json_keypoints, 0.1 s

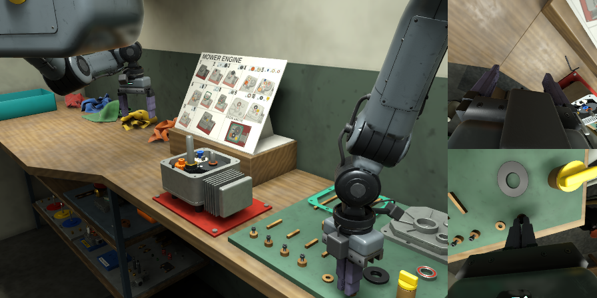R 108 -495 37, 0 0 -100, -63 -78 1, 7. L 590 229 193, 0 0 -100, 0 -100 0, 94. Base. Camera -513 -499 521, 88 34 -34, 34 -94 -4
{"right": {"points": [108.8, -494.0, 156.6, 116.6, -484.1, 36.5, 100.0, -504.9, 36.7]}, "left": {"points": [590.5, 229.4, 312.7, 590.4, 172.3, 192.7, 590.5, 286.3, 192.7]}, "base": [0.0, 0.0, 0.000]}

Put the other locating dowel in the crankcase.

{"right": {"points": [108.7, -494.1, 165.6, 114.8, -485.9, 45.6, 102.2, -501.5, 45.6]}, "left": {"points": [590.2, 229.4, 312.5, 590.1, 172.4, 192.5, 590.2, 286.4, 192.5]}, "base": [-0.1, -0.1, 0.000]}
